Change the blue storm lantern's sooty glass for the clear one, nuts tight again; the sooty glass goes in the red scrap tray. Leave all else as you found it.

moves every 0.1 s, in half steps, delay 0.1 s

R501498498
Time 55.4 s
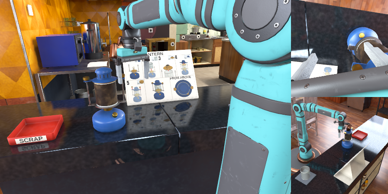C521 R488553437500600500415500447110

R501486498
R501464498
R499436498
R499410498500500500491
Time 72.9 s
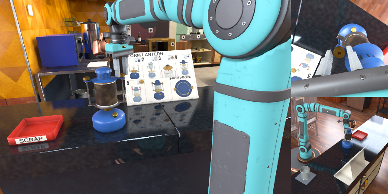C521 R476549443500600500424500435034

R499498498500634500500
R501498498500634500500
R501498498499634498500
R501498498499634498500
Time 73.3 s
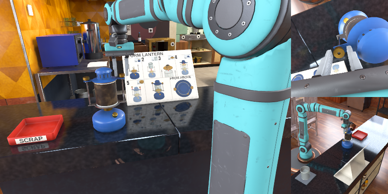C521 R475549443499600500400499508034

R501498498501634498500
R501498498502634499500
R501498498502634499500
R500498500500632500500
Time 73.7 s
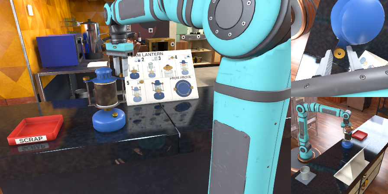C521 R476549443500600500443500582034

R500498500500632500500
R500498500500634500500
R501498498500634500500
R501496498500610500500
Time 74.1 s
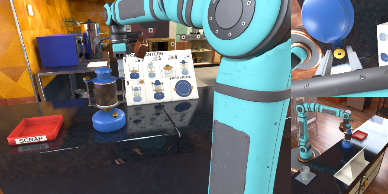C521 R476549443500600500508500600034

R501498498500568500500
R501498498500530500500
hold
R501498498500500500466
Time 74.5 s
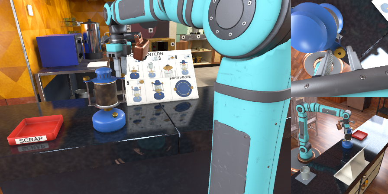C521 R476549443500600500547500588034

hold
hold
R499496498500500500500
R499496498500476500500
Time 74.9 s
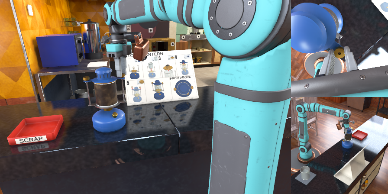C521 R476549443500600500546500589023

R499496498500436500500
R499496498500396500500
R499496498500374500500
R499496498500366500500
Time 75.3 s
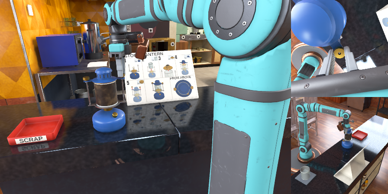C521 R476549443500600500500500600023

R499496498500366500500
R499496498500366500500
R499496498500366500500
R499498498500366500500
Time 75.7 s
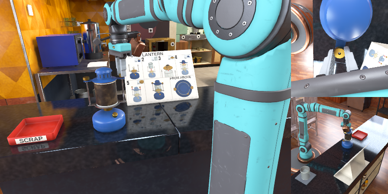C521 R476549443500600500429500571023

R499498498500366500500
R499498498500366500500
R499498498500366500500
R499498498500366500500
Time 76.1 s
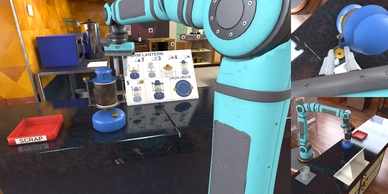C521 R476549443500600500400500500023

R499498498500366500500
R499498498500366500500
R499498498500366500500
R499498498500366500500
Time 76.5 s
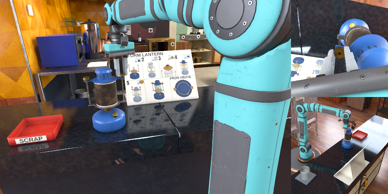C521 R476549443500600500429500429023

R499496498500366500500
R499496498500366500500
R499496496500366500500
R499498496500366500500
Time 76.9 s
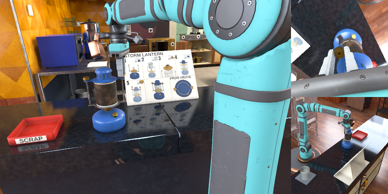C521 R476549443500600500500500400023

R499498496500366500500
R499498498500366500500
R499498498500366500500
R499496498500366500500
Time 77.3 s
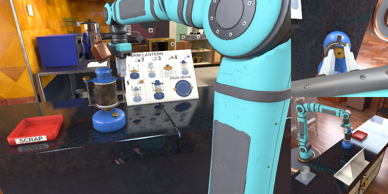C521 R476549443500600500571500429023

R499496498500366500500
R499496498500366500500
R499496496500366500500
R499496496500388500500
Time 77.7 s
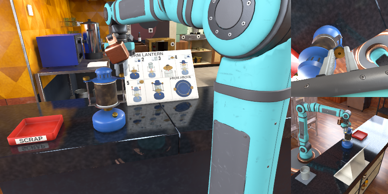C521 R476549443500600500600500500023

R499496496500430500500
hold
hold
hold
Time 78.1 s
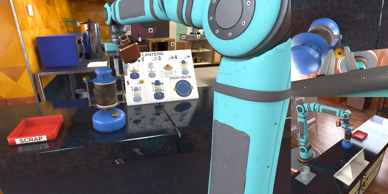C521 R476549443500600500595500530023

hold
R499498498500502500511
hold
hold
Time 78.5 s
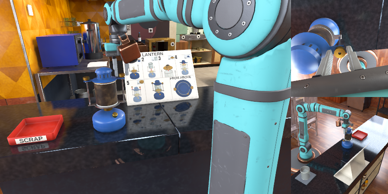C521 R476549443500600500595500530034

hold
R501498498500524500500
R501496498500564500500
R501496498500604500500
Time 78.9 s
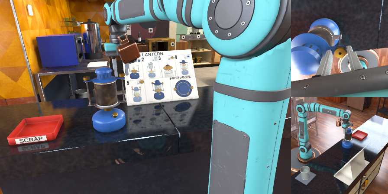C521 R476549443500600500598500518034

R501498498500626500500
R501498498500632500500
R501498498500634500500
R501498498502634499500
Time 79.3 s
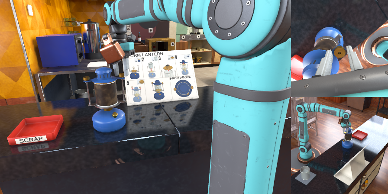C521 R476549443500600499584499446034

R502498499502634499500
R499498498502634501500
R499498498501634502500
R501498498501634502500
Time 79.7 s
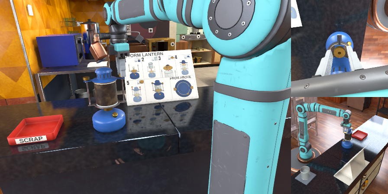C521 R475549443500600500521500402034

R501498498500634500500
R501498498500634500500
R501498498500634500500
R501498498500634500500
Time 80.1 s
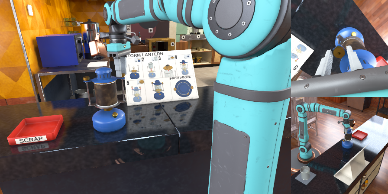C521 R476549443500600500446500416034

R501496498502634499500
R499496498502610499500
R499496498502568499500
hold
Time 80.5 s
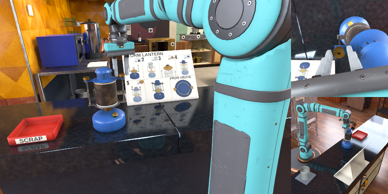C521 R475549443500600500406500467034

R502498499500508500500
R502498499500500500466
hold
hold
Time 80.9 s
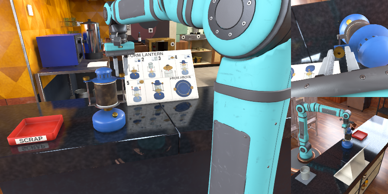C521 R476549443500600500405500470023

R499498498500500500500
R499498498500476500500
R499498498500436500500
R499496498500396500500
R499496498500374500500
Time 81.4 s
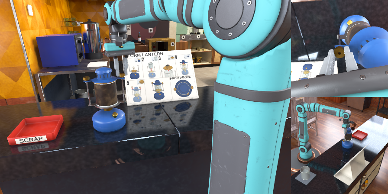C521 R476549443500600500412500452023

R499496498500366500500
R499496496500364500500
R499496496500364500500
R499496496500366500500
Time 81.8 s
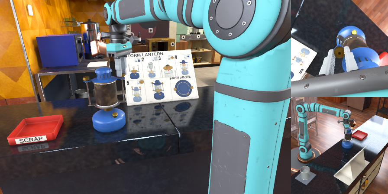C521 R476549443500600500471500404023

R499494498500366500500
R499494498500366500500
R499494498500364500500
R501494498500364500500
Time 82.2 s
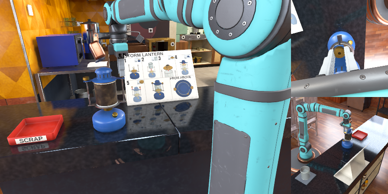C521 R476549443500600500555500416023

R501494498500364500500
R501494498500364500500
R499492498500366500500
R499492498500366500500
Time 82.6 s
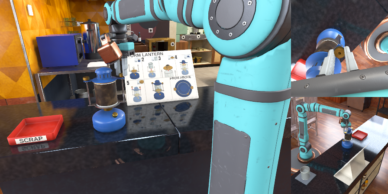C521 R476549443500600500598500481023

R499492498500390500500
R499496498500432500500
R499498498500470500500
hold
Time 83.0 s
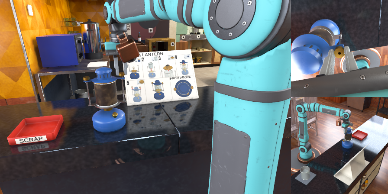C521 R476548443500600500596500529023

hold
hold
R501482498
R503466497500506500500
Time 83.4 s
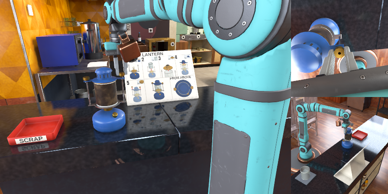C521 R476548443500600500595500530023

R518448497500528500500
R539448497500556500500
R570470498500586500500
R598502498500606500500
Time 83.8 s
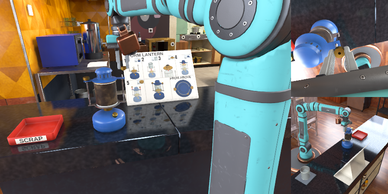C521 R483540443500600500600500496023

R614534497500618500500
R616552499500624500500
R614564497500626500500
R610568497499626498500
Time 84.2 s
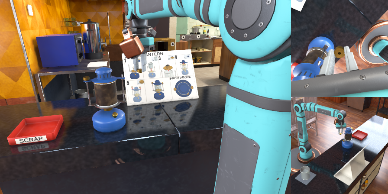C521 R500547443499600500579500438023

R608572497499626498500
R605574496501624498500
R603576496502624499500
R601580497502624499500
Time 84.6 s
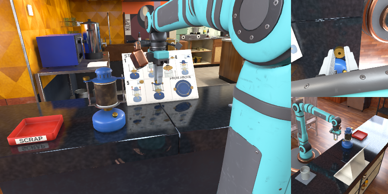C521 R518560442500600500517500401023

R598582498500626500500
R595586497499626498500
R593590497499626498500
R589594497501624498500
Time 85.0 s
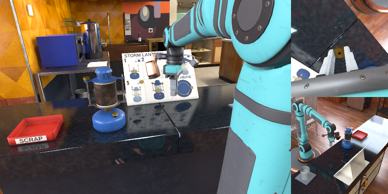C521 R534575442500600499446499416023

R580602497502624499500
R570606498501620498500
R549602498501598498500
R529590500499570498500
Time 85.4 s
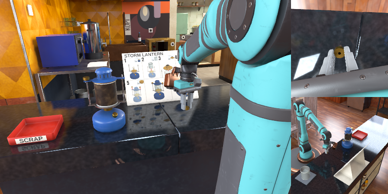C521 R547593442500600500405500470023

R512566498502538499500
R503544497
R499522498
R499510498500500500500
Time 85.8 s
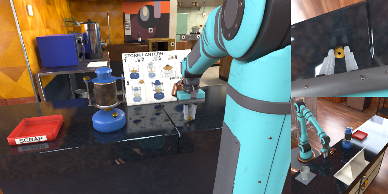C521 R548603442500600500401500487023

hold
R499498498
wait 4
R498498499
hold
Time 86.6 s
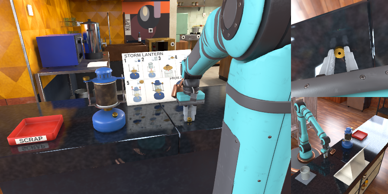C521 R548603442500600500401500487023

hold
hold
R499498498500500500517
hold
hold
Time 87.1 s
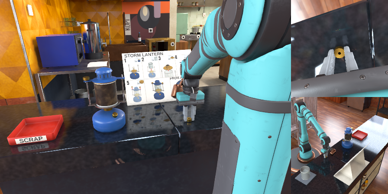C521 R548603442500600500401500486040

hold
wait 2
R499476496500504500500
R497450497500510500500
R482416497502528499500
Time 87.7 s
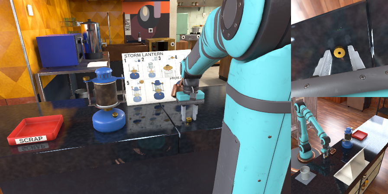C521 R548600442500600500401500488040

R465394496502544499500
R446380495500556500500
R433376493500560500500
R421380494500560500500
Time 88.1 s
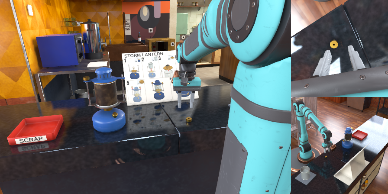C521 R540582442500600500401500517040

R412384493500560500500
R406390492500558500500
R402394492501558502497
R397400491501556502500
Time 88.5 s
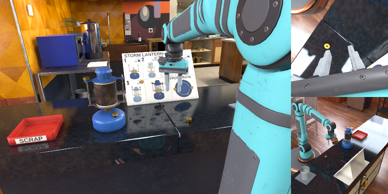C521 R525563441501600500413500549039

R393404490501556502500
R387412492498554501500
R383416491498554501500
R379424492498552501500
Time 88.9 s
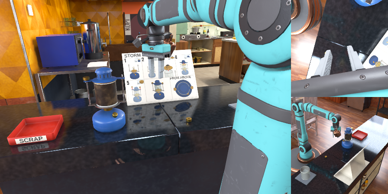C521 R506548440501600500433500575037

R376428491501552502500
R372438490501552502500
R367444489501554502500
R366454490499554502500
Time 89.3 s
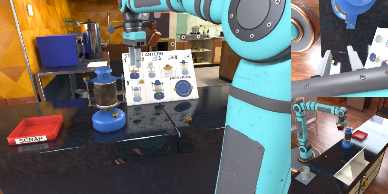C521 R485537438501600500459500591037

R362464491499554502497
R360474492499554502500
R357486490500554500500
R362498491500554500500
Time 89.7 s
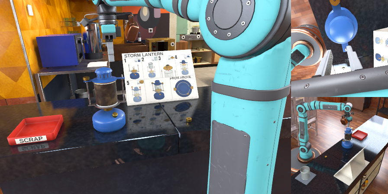C521 R461531437500600500490500600034

R372510490500552500500
R398516493499542502500
R425516495499532502500
R460510497
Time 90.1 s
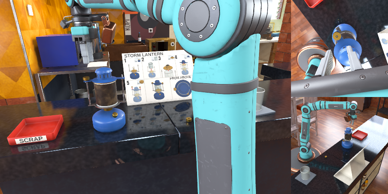C521 R441534436501600500518500598034

R482504497501508502500
hold
hold
R502498499
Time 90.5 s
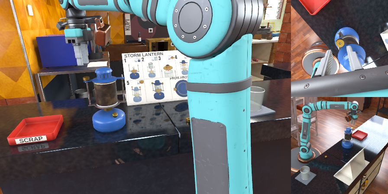C521 R440534436500600500520500598034

hold
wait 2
R504498501
hold
hold
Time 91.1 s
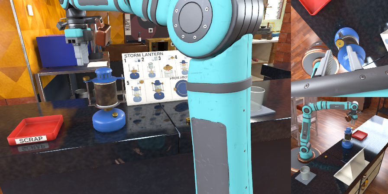C521 R440534436500600500520500598034

hold
hold
R503516497
R503538497
R503560497
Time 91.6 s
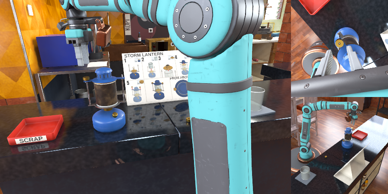C521 R440538436500600500520500598034

R502570499
R502562499
R502548499500502500500
hold
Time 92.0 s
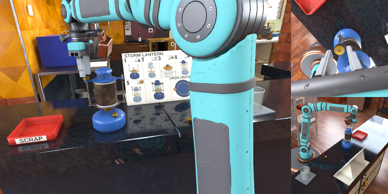C521 R440548436500600500520500598034

R501510498
hold
R501498498500500500466
hold
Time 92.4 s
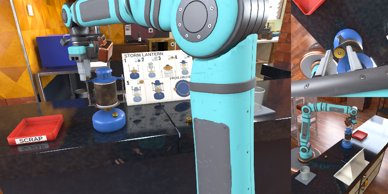C521 R440549436500600500521500598030

hold
hold
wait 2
R502498499500454500500
R502498499500406500500
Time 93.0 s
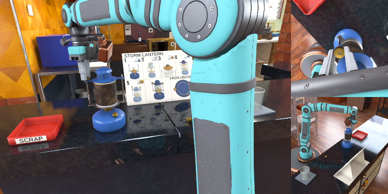C521 R440549436500600500517500599023

R502498499500368500500
R502498499500358500500
R502498499500358500500
R502498499500358500500
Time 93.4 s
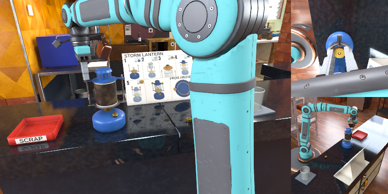C521 R440549436500600500442500581023

R502498499500358500500
R502498499500358500500
R502498499500356500500
R502498499500356500500
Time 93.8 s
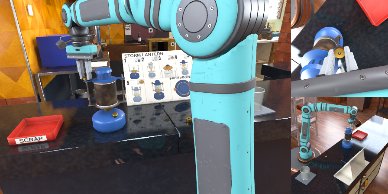C521 R440549436500600500401500511023

R502498499500356500500
R502498499500358500500
R502498499500358500500
R502498499500358500500
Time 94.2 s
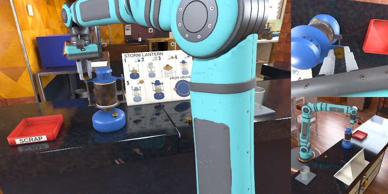C521 R440549436500600500425500434023

R502498499500356500500
R502498499500356500500
R502498499500356500500
R502498499500358500500
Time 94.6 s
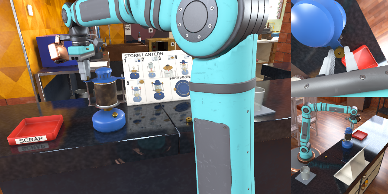C521 R440549436500600500510500400023

R502498499500358500500
R502498499500358500500
R502498499500356500500
R502498499500356500500
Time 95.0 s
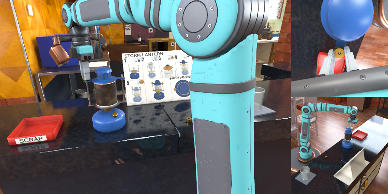C521 R440549436500600500574500432023

R502498499500358500500
R502498499500358500500
R502498499500358500500
R502498499500364500500
